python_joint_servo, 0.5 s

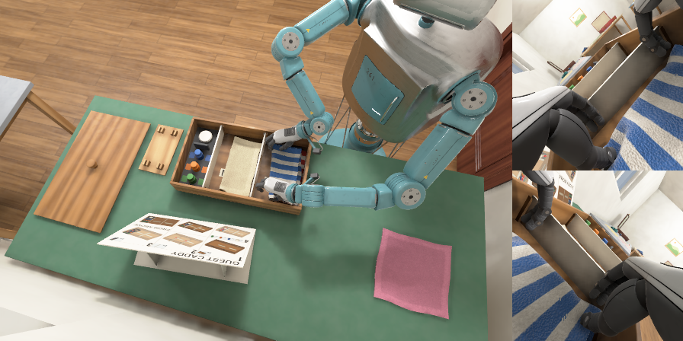R joints 94 3 -121 96 44 -97 137, 506 -59 53, 22 -14 -97, 82 -51 26, 24, tips 15 27 125, 21 66 125, 4 66 125. L joints 56 23 -49 70 69 -46 -29, 623 78 49, 16 -20 -97, -60 76 -26, 36, tips 15 -21 124, 21 -72 125, 4 -72 125. Torso joints 293. Base. Camera 792 357 1063, -15 -34 -93, -86 50 -4
right.servo_j([1.647, 0.048, -2.110, 1.682, 0.768, -1.691, 2.396])
right.gripper.move(0.024)
right.move_thumb(0.015, 0.027, 0.125)
right.move_index(0.021, 0.066, 0.125)
right.move_middle(0.004, 0.066, 0.125)
left.servo_j([0.973, 0.394, -0.859, 1.226, 1.207, -0.796, -0.499])
left.gripper.move(0.036)
left.move_thumb(0.015, -0.021, 0.124)
left.move_index(0.021, -0.072, 0.125)
left.move_middle(0.004, -0.072, 0.125)
torso.move(0.293)
base.move(0.000, 0.000, 0.000)

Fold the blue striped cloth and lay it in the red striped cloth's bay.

right.servo_j([1.656, 0.053, -2.102, 1.693, 0.774, -1.698, 2.392])
right.move_middle(0.004, 0.067, 0.125)
left.servo_j([0.976, 0.402, -0.857, 1.243, 1.203, -0.806, -0.485])
left.gripper.move(0.038)
left.move_thumb(0.015, -0.021, 0.125)
